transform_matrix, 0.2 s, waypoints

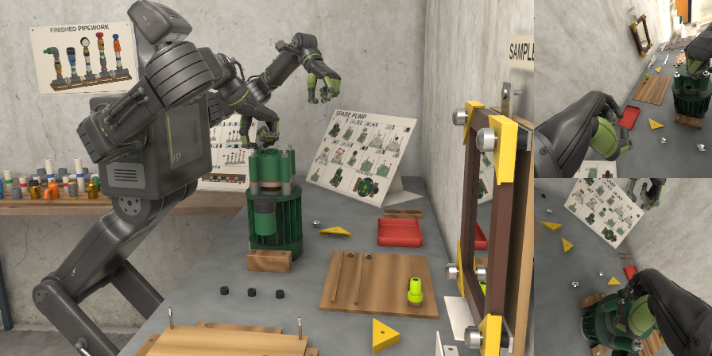R 288 36 258, 0 -1 -100, 62 78 0, 7, tips 18 32 106, 18 63 108, 7 43 74, -10 40 66, -22 39 60. L 371 296 338, 0 -26 -97, -82 55 -15, 8, tips 18 -30 106, 18 -64 108, 6 -44 74, -10 -40 66, -22 -39 60. Base. Camera 723 -1034 487, -36 90 -25, 93 36 -5
right matrix: -0.782 0.623 0.002 0.288 0.623 0.782 -0.006 0.036 -0.005 -0.004 -1.000 0.258; gripper: 0.007; thumb: 0.018 0.032 0.106; index: 0.018 0.063 0.108; middle: 0.007 0.043 0.074; ring: -0.010 0.040 0.066; little: -0.022 0.039 0.060
left matrix: -0.574 -0.819 0.003 0.371 -0.792 0.554 -0.256 0.296 0.208 -0.149 -0.967 0.338; gripper: 0.008; thumb: 0.018 -0.030 0.106; index: 0.018 -0.064 0.108; middle: 0.006 -0.044 0.074; ring: -0.010 -0.040 0.066; little: -0.022 -0.039 0.060
base: 0.000 0.000 0.000

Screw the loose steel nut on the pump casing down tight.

right matrix: -0.993 0.120 -0.002 0.289 0.120 0.993 0.001 0.038 0.002 0.000 -1.000 0.258; gripper: 0.008; middle: 0.007 0.043 0.073; little: -0.021 0.039 0.059
left matrix: -0.573 -0.819 0.001 0.370 -0.792 0.554 -0.256 0.297 0.209 -0.148 -0.967 0.338; gripper: 0.009; thumb: 0.018 -0.030 0.107; little: -0.021 -0.039 0.060
